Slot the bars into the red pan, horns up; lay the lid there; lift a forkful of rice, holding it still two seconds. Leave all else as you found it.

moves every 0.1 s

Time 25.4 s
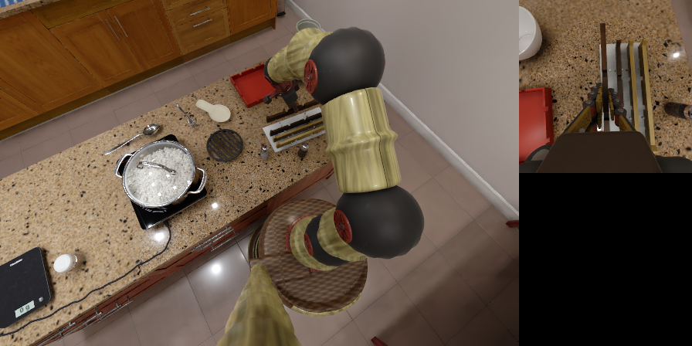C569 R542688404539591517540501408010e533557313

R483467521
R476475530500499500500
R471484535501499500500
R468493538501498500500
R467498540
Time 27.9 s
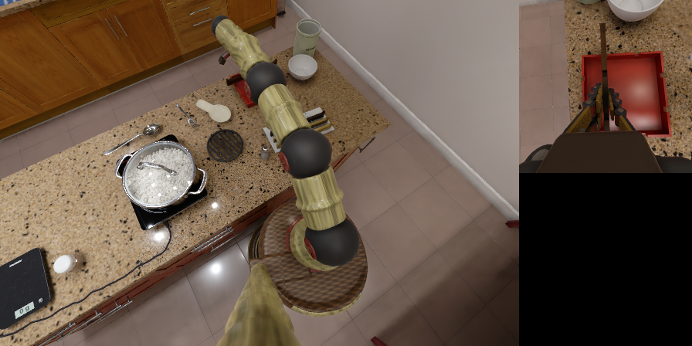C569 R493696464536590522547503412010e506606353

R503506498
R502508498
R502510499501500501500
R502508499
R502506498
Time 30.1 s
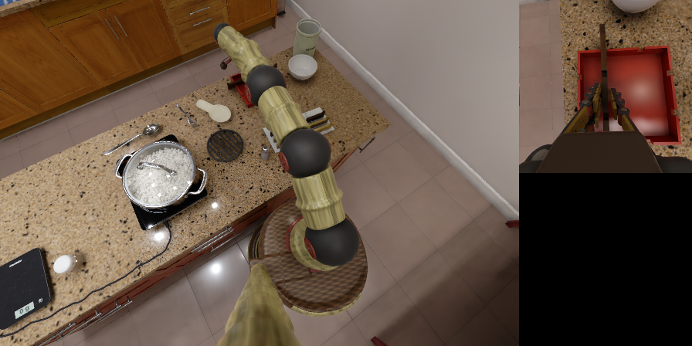C569 R493701463536591522547503412018e507608353

R503478497
R505473493
R511472486500501500500
R518476477
R525485468499501500500
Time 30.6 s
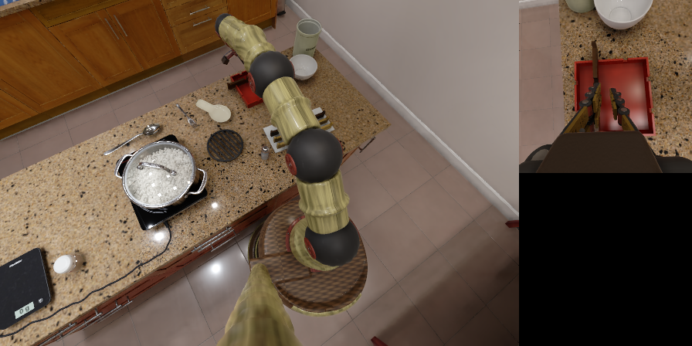C569 R499690457536590523546504411018e510594348

R531492462
R534497458499502500500
R534498457
R534499457498502500500
R534499457
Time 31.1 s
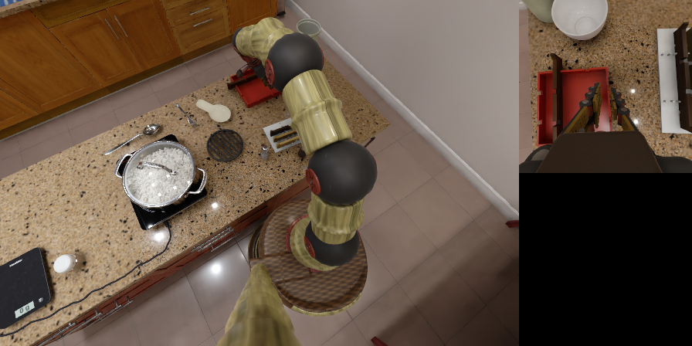C569 R514689437536591521544503410018e519574335

R534498457
R534498456499502499500
R534498456
R533499457498502500500
R534500458498502500500
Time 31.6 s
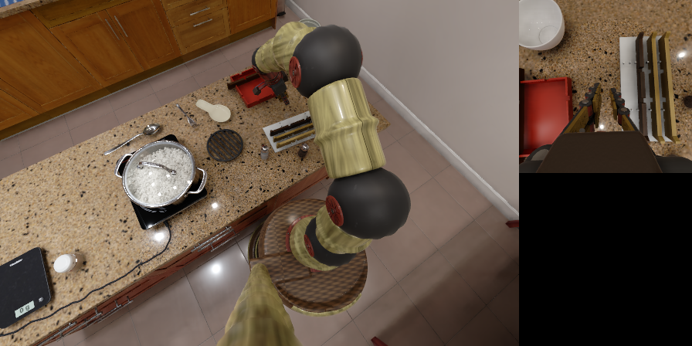C569 R531689414537591519542502409018e528561320

R534501458
R530501462499502499500
R526501467
R519502477
R512501486499501500500
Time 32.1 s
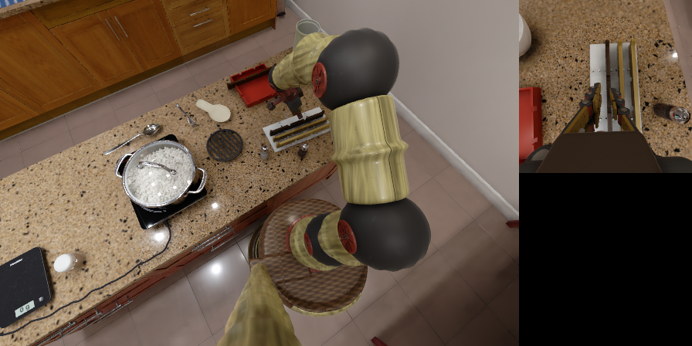C569 R546690396538591518540501408018e535555309

R505500493
R502499497
hold
hold
R501500499
R501504499
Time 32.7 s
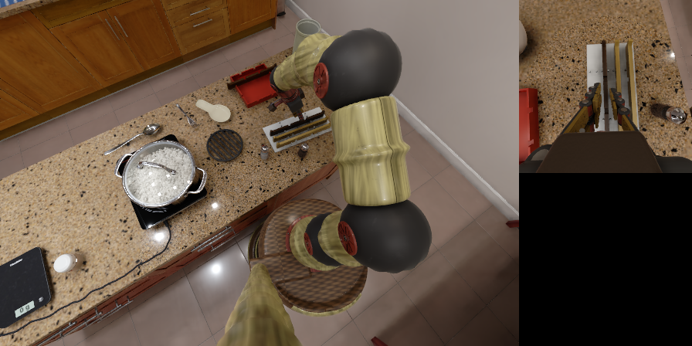C569 R547691394538591517540500408018e536555308

R501509499
R501513499
R501516499
R501518499
R501517499500500500500
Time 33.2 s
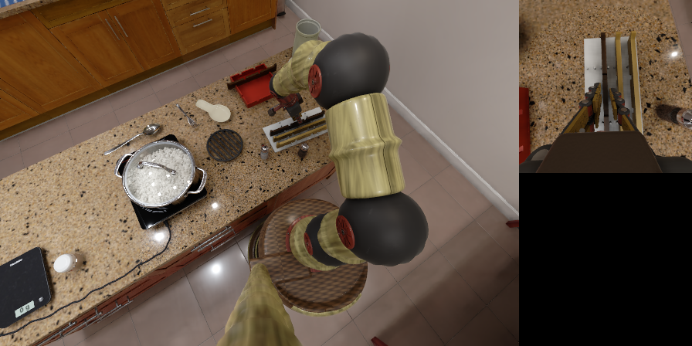C569 R547699394538591516540500408018e535559312

R501514499500500500482
R501510499
R501505499
R501501499
hold
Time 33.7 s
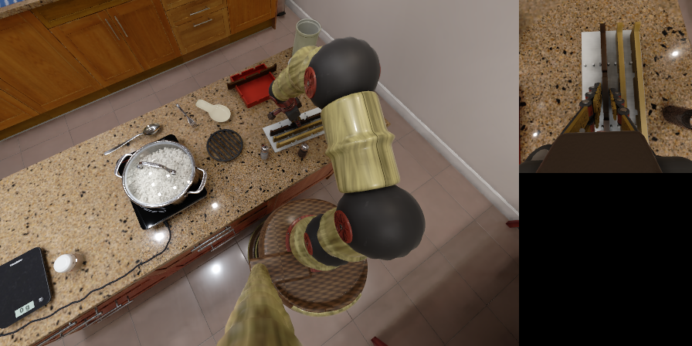C569 R547704394538591516540500408015e534562314

hold
hold
hold
hold
R501494499
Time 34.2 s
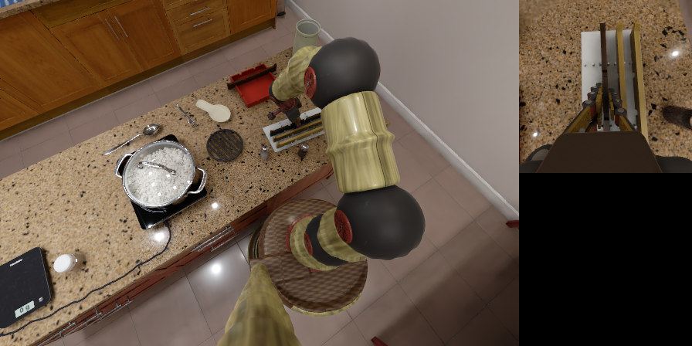C569 R547704394538591516540500408010e534562315

R501488499
R501479499
R500473499
R498468502
R495468507
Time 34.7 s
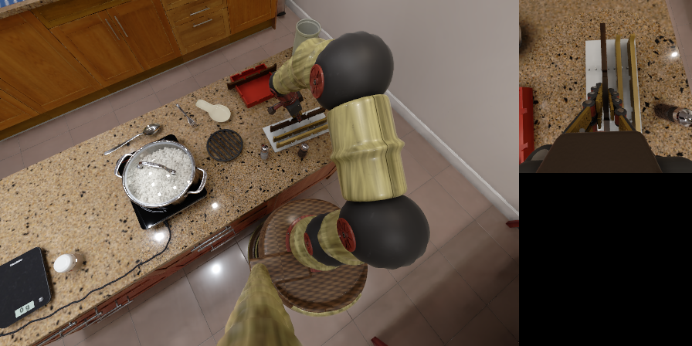C569 R546693395538591517540500408010e535556310

R488476514500499500500
R481485523
R475493531500498499500
R470498535500498500500
R468500537
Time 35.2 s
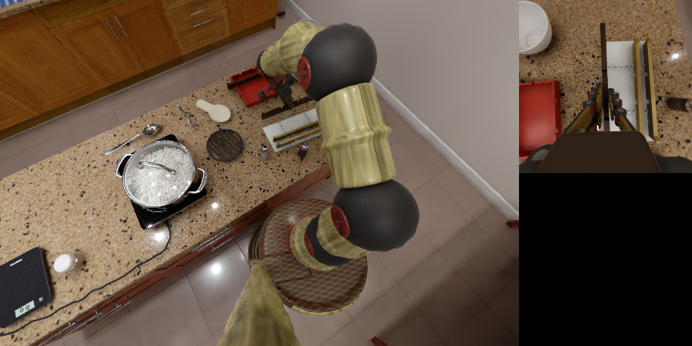C569 R535687408539591517542499409010e530558316

R469499537501498501500
R470499536501497501500
R469500536
R468500537501498500500
R469501537501498500500
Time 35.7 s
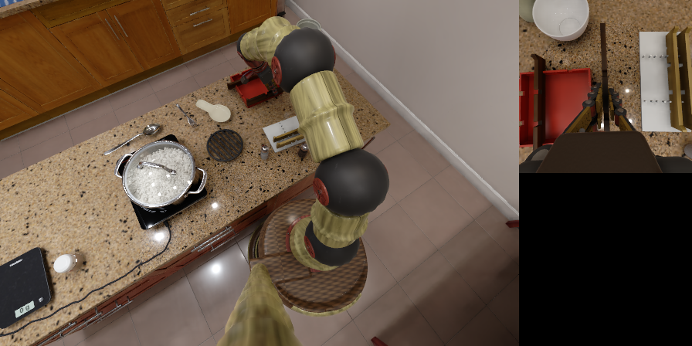C569 R517688429538591518544499410010e520570330

R471504534501498501500
R475507530501498501500
R481510524
R486511517
R492509510
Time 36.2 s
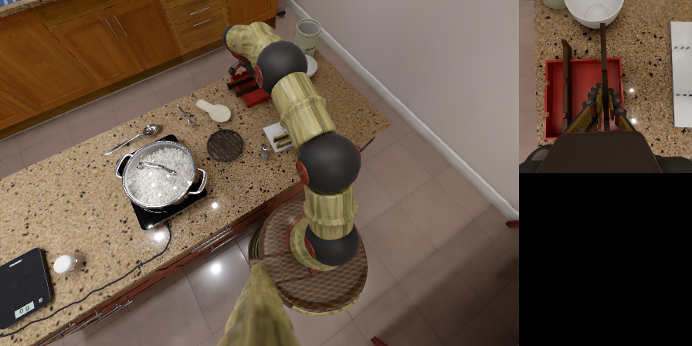C569 R505693443537591518546499411010e513583341

R496506505
hold
R501499499
hold
hold
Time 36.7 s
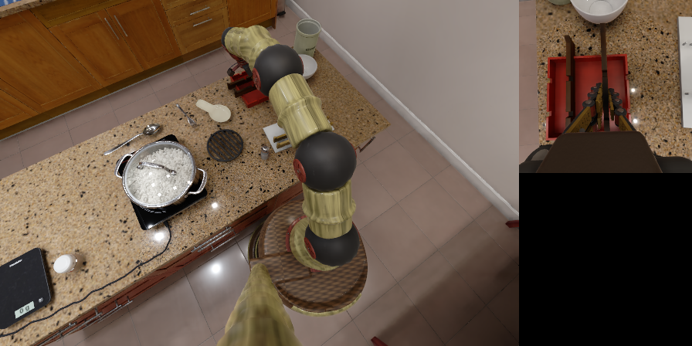C569 R503695445537591519547500412010e513586342

R501500500
R501501500
R501504499
R500506499
R500509499
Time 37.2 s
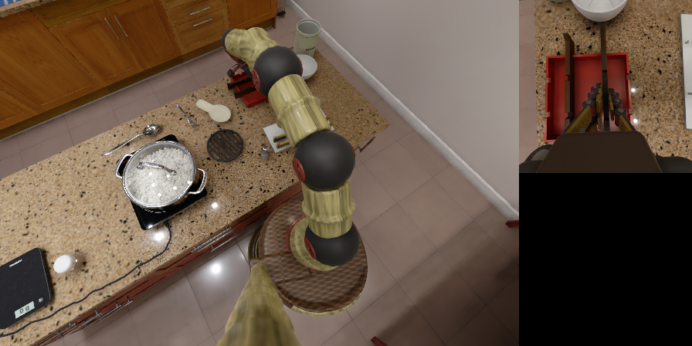C569 R503698446537591519547500411010e512588343

R501509499
R501508499
R501506499
R501504499
R501502499
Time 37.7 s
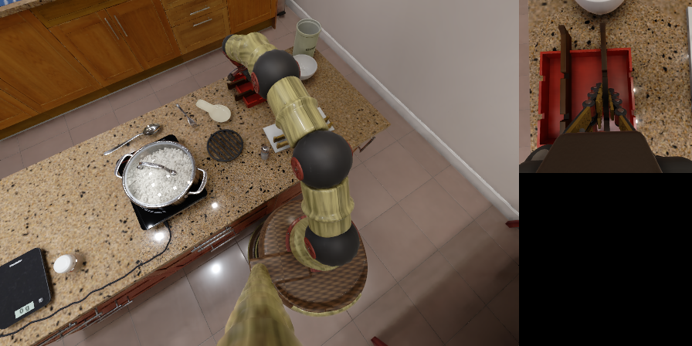C569 R503702446537591519547500412010e512590344

hold
hold
R502500499500500500510
R502499499500500500508
hold
hold
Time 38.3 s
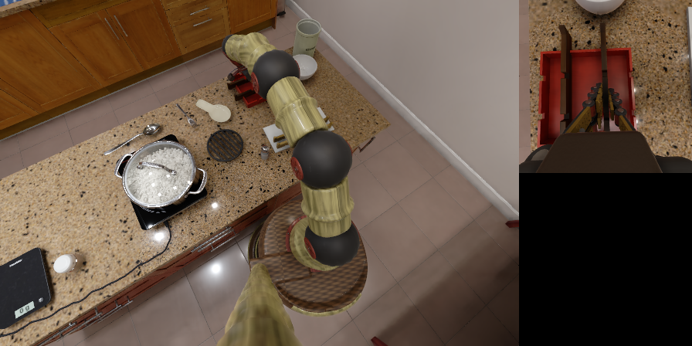C569 R503702446537591519547500412011e512590344

hold
hold
hold
hold
hold
R501493499
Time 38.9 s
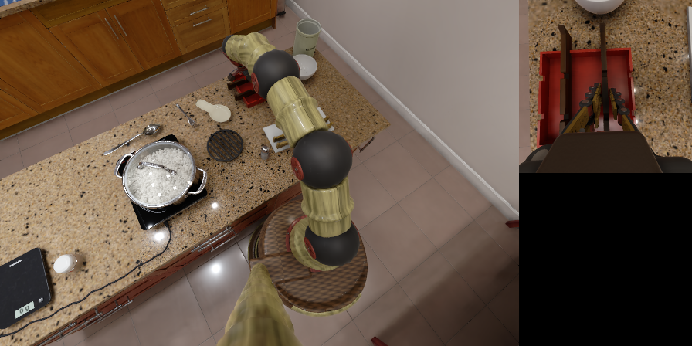C569 R503703446537591519547500412018e512590344

R501487498
R503478497
R505473494
R511473487
R518478478500501500500
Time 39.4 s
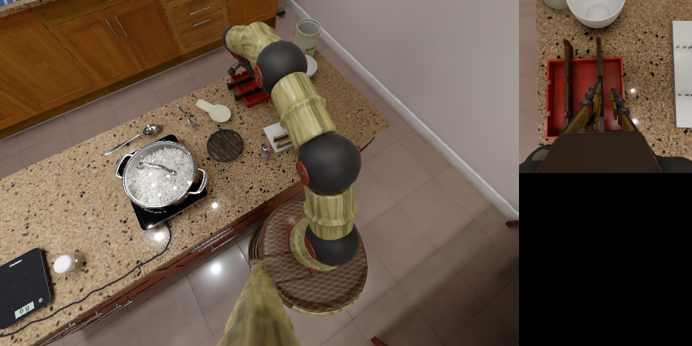C569 R506691442537591520547500412018e514582340

R526485469
R531492462500501500500
R534497458499502500500
R534498457499502500500
R534499458499502500500
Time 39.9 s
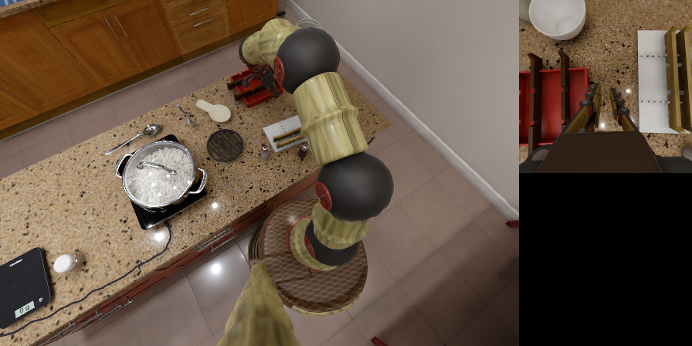C569 R520689424537591519545501411018e523567327

R535499457499502500500
R535499457499502500500
R535499457499502500500
R535499457499502499500
R534500459499502499500
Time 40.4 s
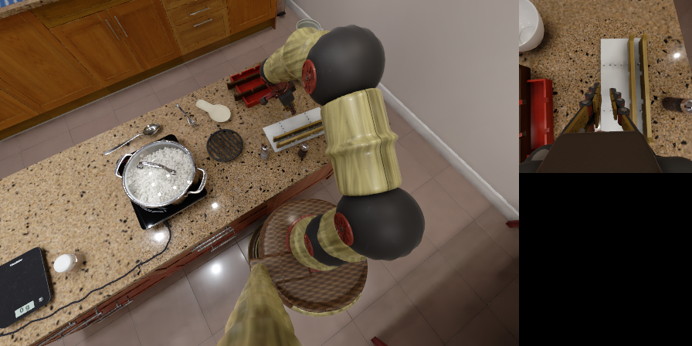C569 R538689401537591518542500409018e532556312

R531502463499502500500
R527502468499502500500e512495483
R519501477e508498488
R512501485e504500495
R506499494e501500500
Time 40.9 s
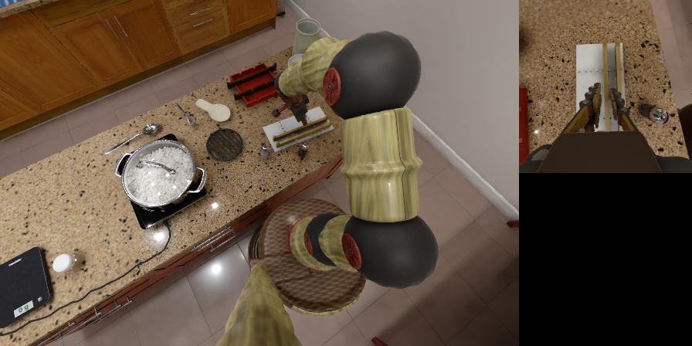C569 R550689387537591517540500409018e537551302

Re500501503
hold
hold
R501501498
R501504499
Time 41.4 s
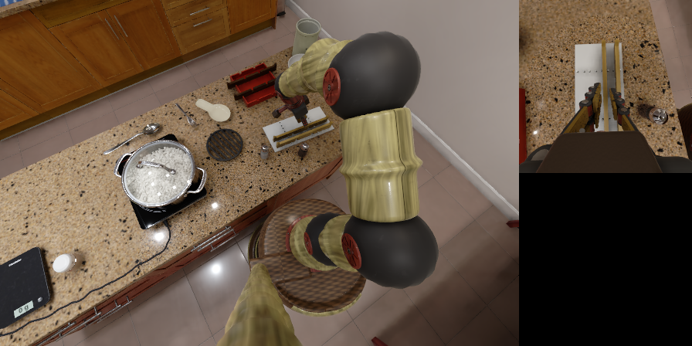C569 R550690386538591516540499408018e538552302

R501509499
R501514499501501500500
R501518499
R500518500
R500516499
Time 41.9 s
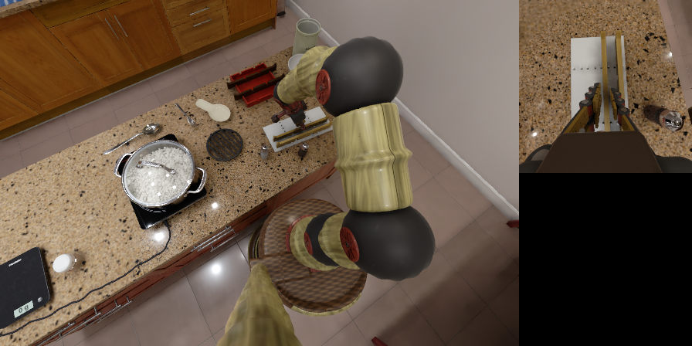C569 R550699387538591516539500408018e537556306

R501514498500500501482
R501510499
R501506499
hold
R501499499
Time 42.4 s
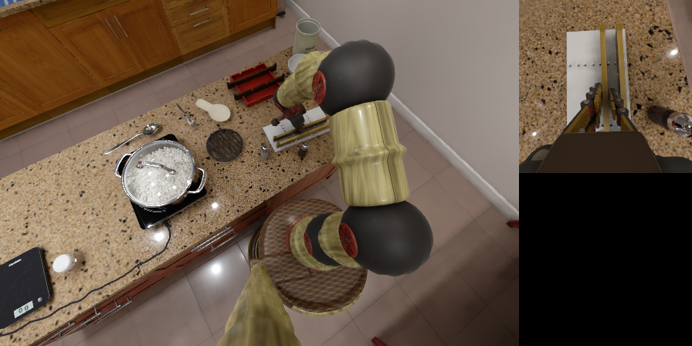C569 R550704386538591516539500408012e536559309

hold
hold
hold
hold
R501493499
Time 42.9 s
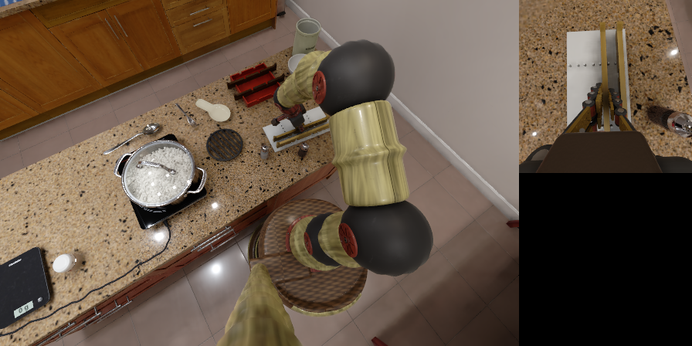C569 R550704386538591516539500408010e536559309

R501487499
R501478499
R501471499500499500500
R498467502500497500500
R495468506500495499500
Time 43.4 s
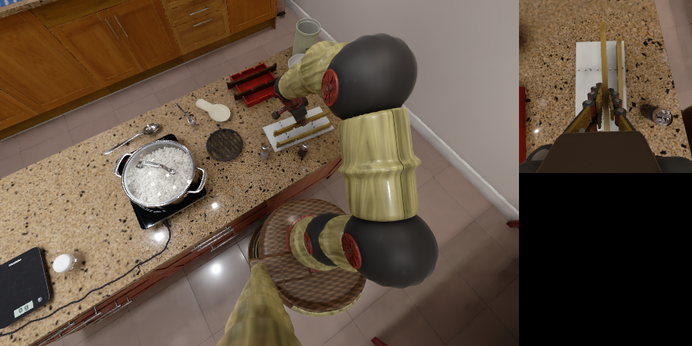C569 R549690387537591518542501409010e537553303

R490476511500491499500
R485485517499487500500
R481493521500484500500
R478497523500482500500
R477498524500481500500
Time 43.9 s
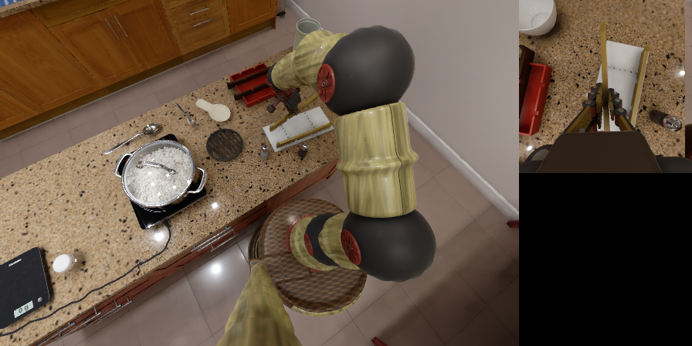C569 R539685398532591526565499424010e535551303

R477497524501480501500
R477498523501480501500
R477497523501480500500
R478498523500481500500
R478499524500481501500
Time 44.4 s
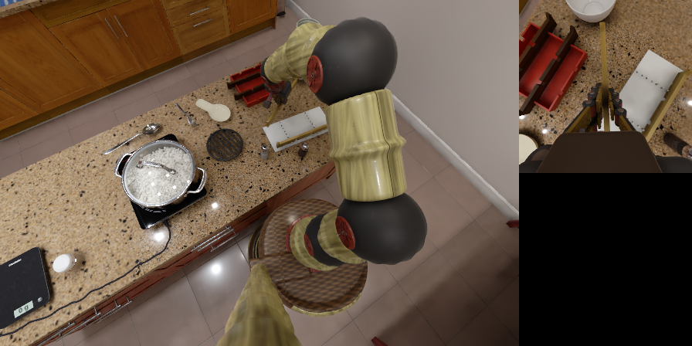C569 R527685411520591536588499453010e533552309

R478499524500481501500
R477498524501480500500
R477497523501480500500
R478498522500481500500
R478498523500481501500
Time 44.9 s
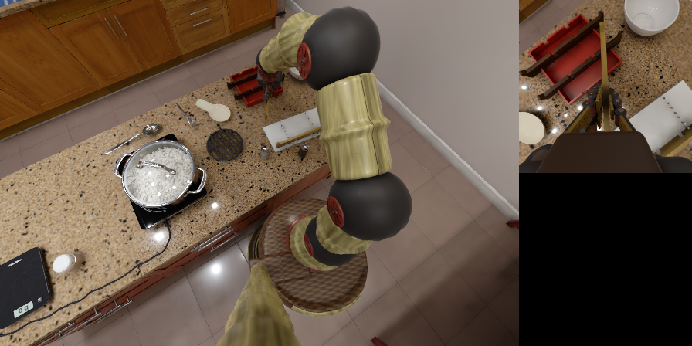C569 R515685423508591540599498484010e530554317

R477498524500480501500
R477498523500480501500
R477498522501481500500
R478497523501481500500
R478497523500481501500
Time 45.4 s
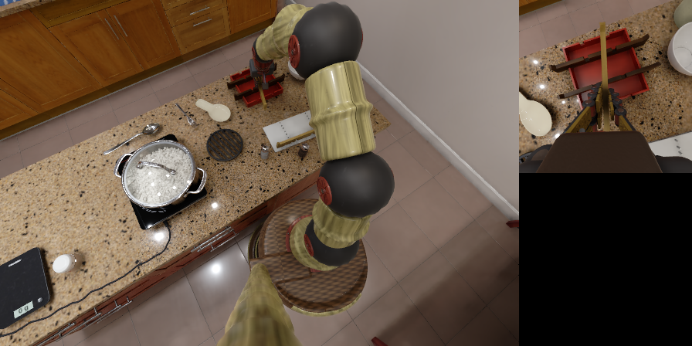C569 R501685438492591540597498523010e528557326

R478499523500482501500
R479502522501483501500
R481505518501487500500
R484506515501491500500
R490506510500495500500
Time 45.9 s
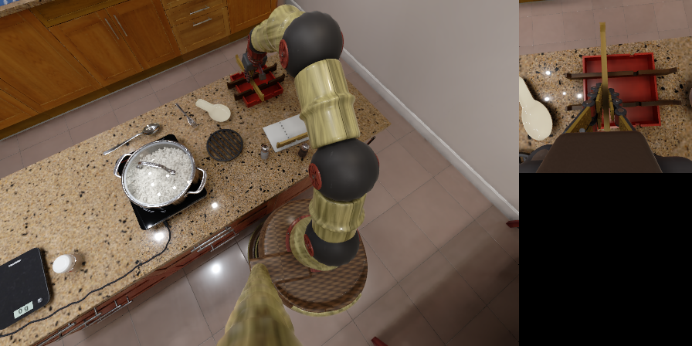C569 R490688448483591537589498546010e525566335

R495504506
R499501502
hold
R501498498
hold
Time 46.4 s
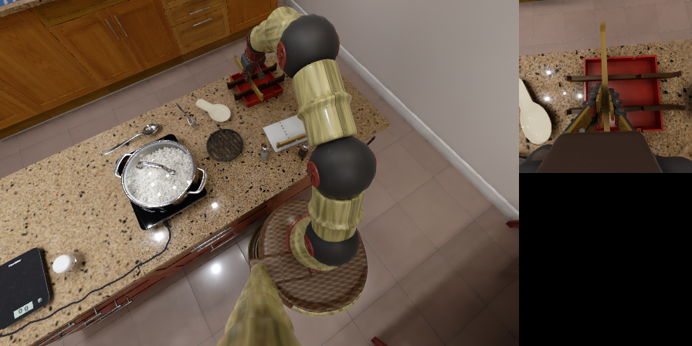C569 R489689449482591537588499547010e524568337

hold
R501500500500500501500
R502501500
R503505500
R502508500
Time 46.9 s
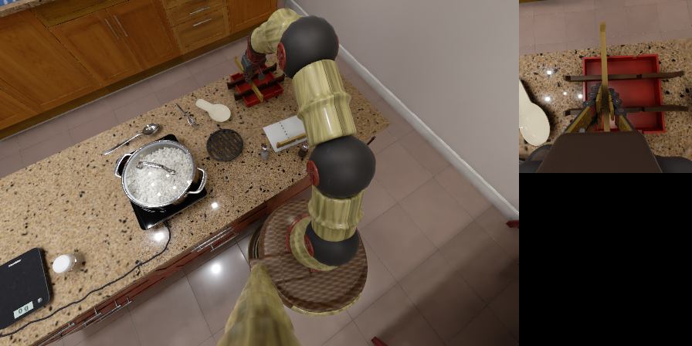C569 R489691450481591537588499547010e525569338

R502512499500500501500
R501513499
R502514499
R501512499
R501509499
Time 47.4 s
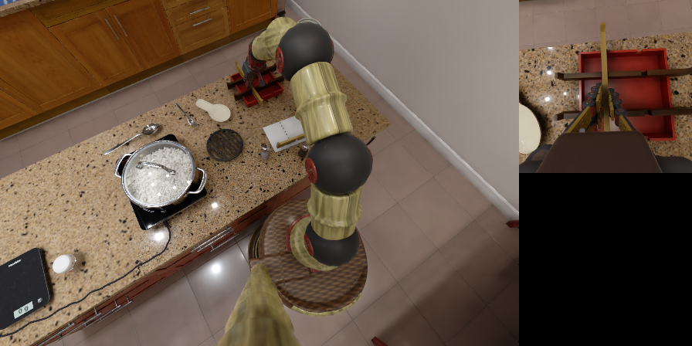C569 R489699450481591537588500547010e524574340

R501506499
R502504498
R502502498
R501500499
hold
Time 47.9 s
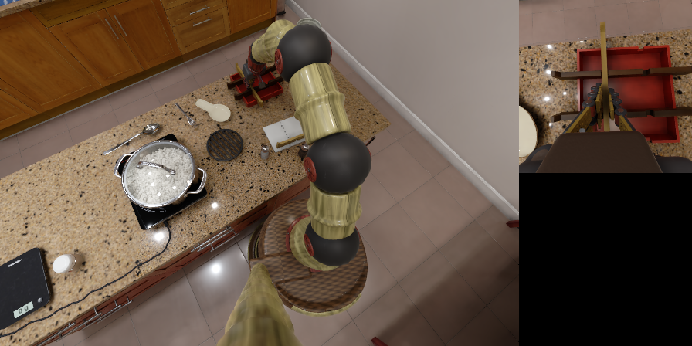C569 R489701450481591536588500547010e524575341

hold
hold
R501499499500500500510
R501498499500500500508
hold
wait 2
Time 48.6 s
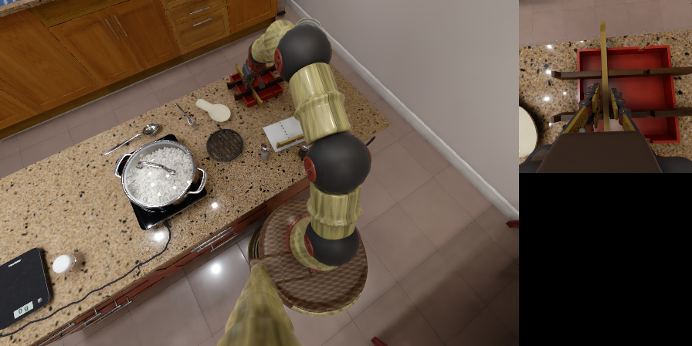C569 R489702450481591536588500547020e524575341

R502497499
hold
hold
hold
R501493499
R501487499
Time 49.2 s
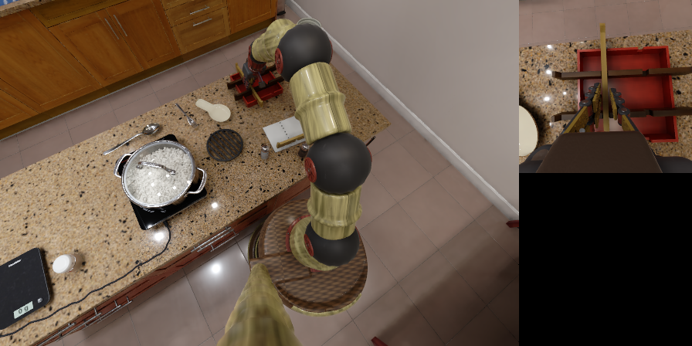C569 R490701450481591536588500547018e524575341

R502478498500501501500
R504473495500502500500
R509472491501505500500
R513477485500509500500
R519486479500514500500
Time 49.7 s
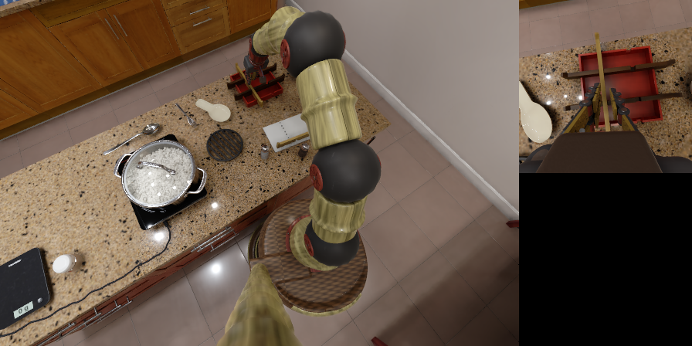C569 R493688445485591539593500537018e526566335

R524493475500517500500
R526498472499518500500
R527498472499518500500
R527499471499519500500
R527499471500519500500
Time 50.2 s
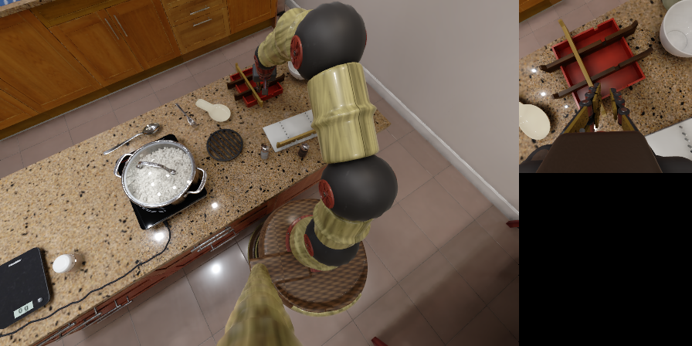C569 R506688432496591541600501507018e528557324

R527498471500519500500
R528498471499519499500
R528499471499520499500
R527499471500520500500
R527499470499519500500
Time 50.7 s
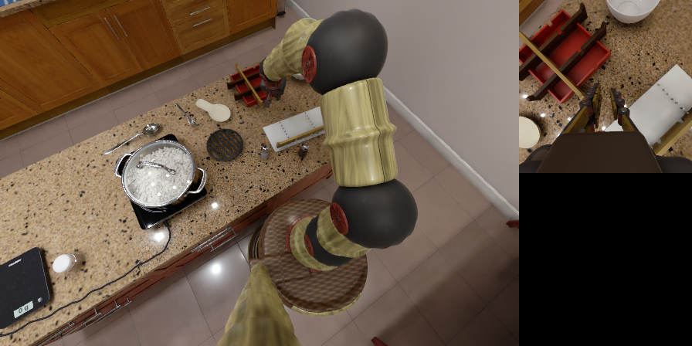C569 R521688415512591540595501469018e531553314

R527498471499519500500
R527498471499519499500
R527499470499519499500
R527499471500519500500
R527499471500519500500
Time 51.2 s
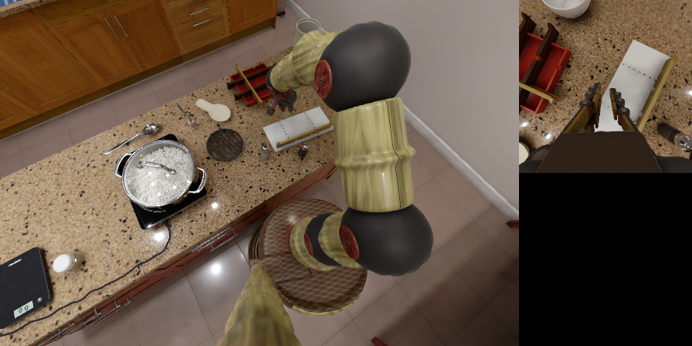C569 R534687402524591533581501441018e535550305

R527499470499520500500
R526499471499519500500
R526501471499519500500
R526502471500519499500
R524502473500517499500
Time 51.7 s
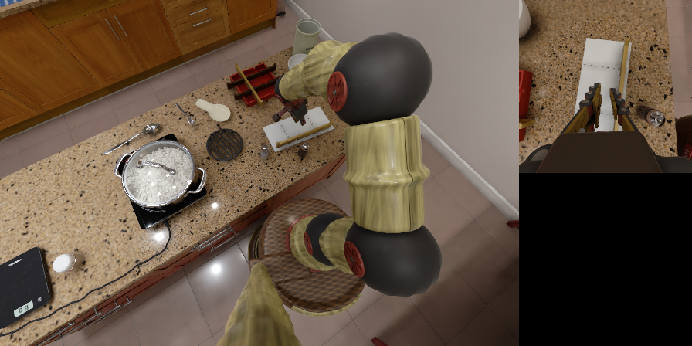C569 R548689385535591522552501415018e538549298

R520502477500514500500
R515502484499511500500
R510501490499507500500
hold
hold
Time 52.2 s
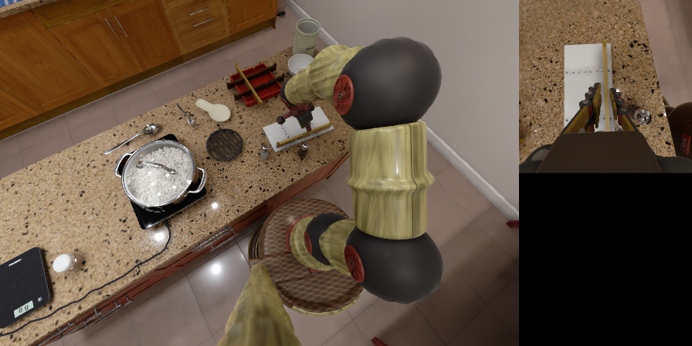C569 R554690379537592516540500408018e540549297

R501498498
hold
R501499499
R501501499
R501504499
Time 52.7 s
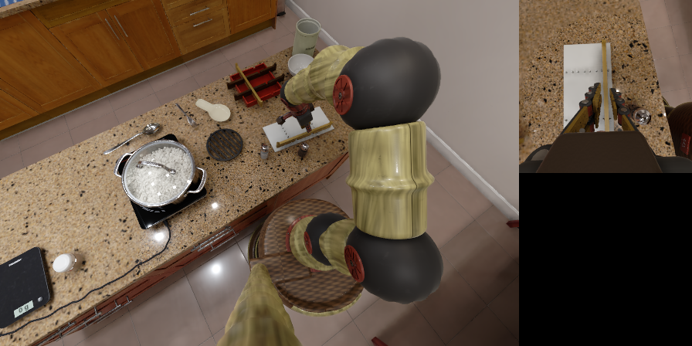C569 R554690379537592516540500408018e540549297

R500509498
R500513498
R500517499
R501518499
R501517499
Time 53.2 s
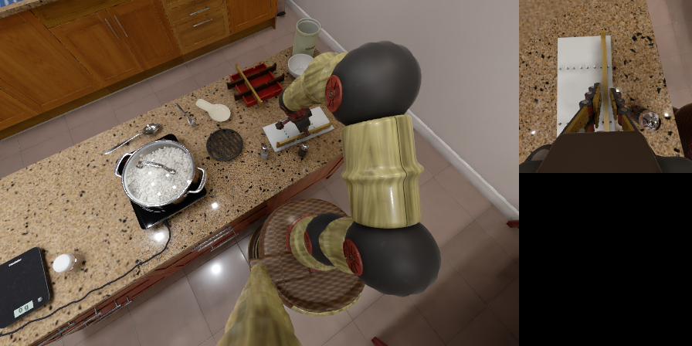C569 R554698378537592516540500408018e539554301

R501515498500500500482
R501509499
R501505499
hold
hold
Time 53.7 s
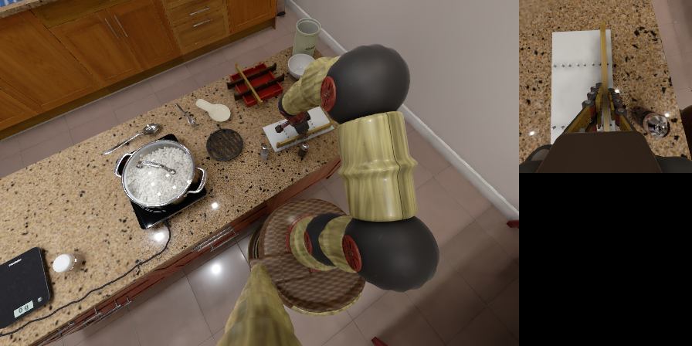C569 R554703378537591516540500408011e538557304

hold
hold
hold
R501494499
R501488499
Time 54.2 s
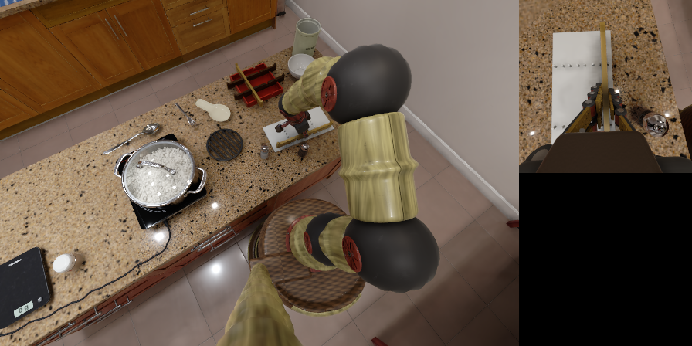C569 R554702378537591516540500408010e538556303

R501478499
R500470500500499500500
R498466503500498500500
R497469507500495500500
R492476516500491500500
